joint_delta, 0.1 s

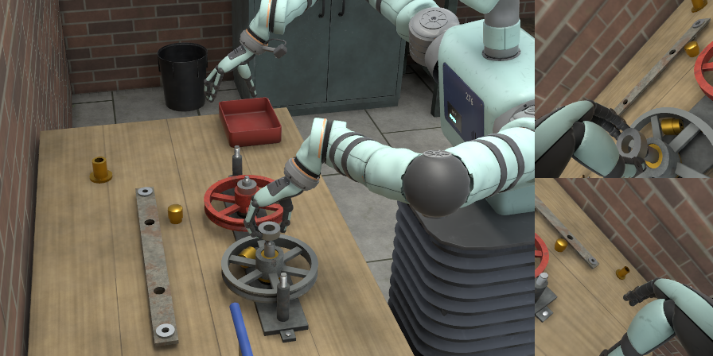R joints 85 97 -76 119 90 -64 69, 505 -340 175, 0 0 -100, 100 0 0, 81, tips 13 -10 103, 17 88 105, 4 90 105. L joints 99 58 -88 118 81 -86 116, 514 111 126, 0 0 -100, -100 -2 0, 32, tips 13 -16 104, 18 -62 105, 3 -61 105. Torso joints 216. Base. Camera 760 1247 970, -18 -83 -53, -98 21 0

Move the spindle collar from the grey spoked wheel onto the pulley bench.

R500500500499500501499500t500500500i500502500m500500500 L503468504453506505482485t501484497i499511498m500504499 B500500500
